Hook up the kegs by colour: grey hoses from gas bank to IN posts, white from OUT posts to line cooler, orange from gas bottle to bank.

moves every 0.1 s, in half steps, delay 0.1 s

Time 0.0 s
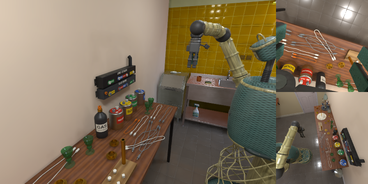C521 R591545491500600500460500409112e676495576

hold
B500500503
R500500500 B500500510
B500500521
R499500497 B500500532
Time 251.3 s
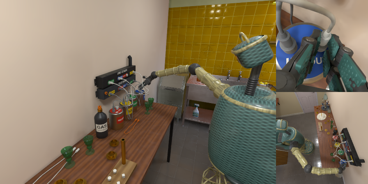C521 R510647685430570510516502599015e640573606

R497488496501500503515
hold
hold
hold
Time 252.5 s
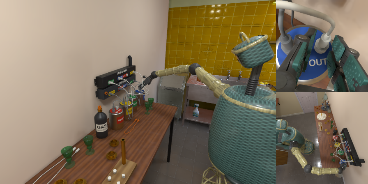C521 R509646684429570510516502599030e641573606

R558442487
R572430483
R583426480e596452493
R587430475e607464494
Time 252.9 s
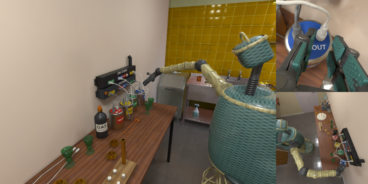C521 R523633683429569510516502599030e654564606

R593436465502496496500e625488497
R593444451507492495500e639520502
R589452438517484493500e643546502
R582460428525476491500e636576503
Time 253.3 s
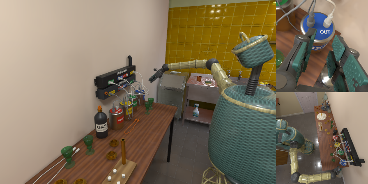C521 R543620674430570511512497599030e681561606

R575468420531470489500e620600503
R571474420533466488500e604608500
R565478410537462485500e584616498
R556480396540462484500e562618498
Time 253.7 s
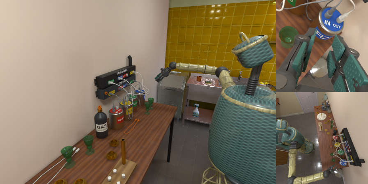C521 R559614658432572513489473596030e707581606

R536488386540462484500e543590495
R515494379538460484500e524552497
R490502376538458484500e505516498
R471510373539458482500e495488502
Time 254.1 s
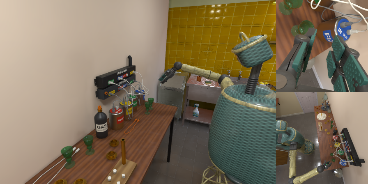C521 R567612636435575515460450577030e717599606

R453514374539458482500e475458505
R440516381536458483500
R436520384536458483500
R438522389534460482500
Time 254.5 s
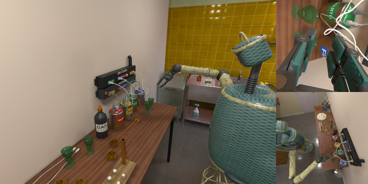C521 R557616611440578518434439544030e711588607

R441522393533458483500
R442522398533458483500e437440499
R446524404531460484500e426442495
R447524407529460483500e415434490
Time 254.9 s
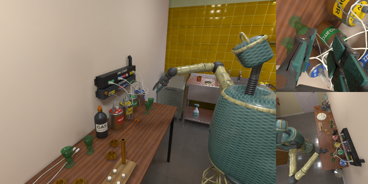C521 R544620586444580522419442505030e694568606

R452526414523466487500e407432484
R455524421514476489500e406438481
R459516427510484494500e420442477
R469508439e440452476
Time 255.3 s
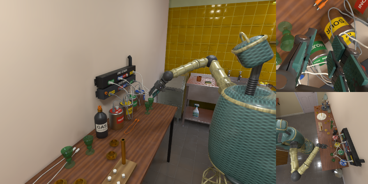C521 R534625567447582522416451478030e674553602

R482504461
R495502488500498500500
R501502503
hold
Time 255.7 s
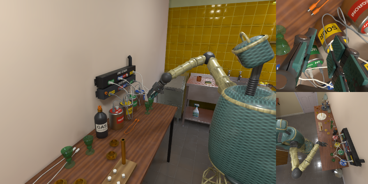C521 R531627561447582523416452474030e665546599

hold
hold
hold
R500500500
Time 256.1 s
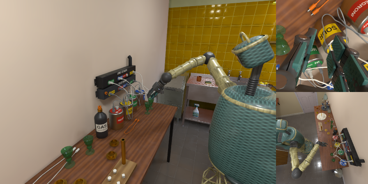C521 R530626561447581522416452474030e665546599

hold
hold
B500500501
B502500507
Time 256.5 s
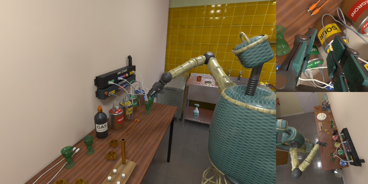C521 R530626561447582522416452474030e665546599

B505500517
B507500528
R495502497 B510500539
B513501550
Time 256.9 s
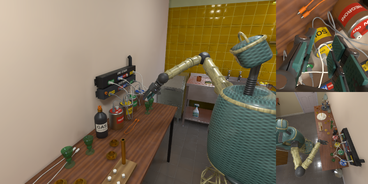C521 R520626553445581518418452469030e654546600

R497500496 B515501557
R496500495 B516501563
B518501569
B519501575
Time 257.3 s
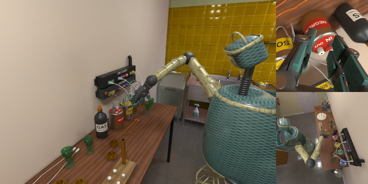C521 R492626526443582508425452454030e618546598

B519501576
B519501575
B519501574
R502498496 B518501572
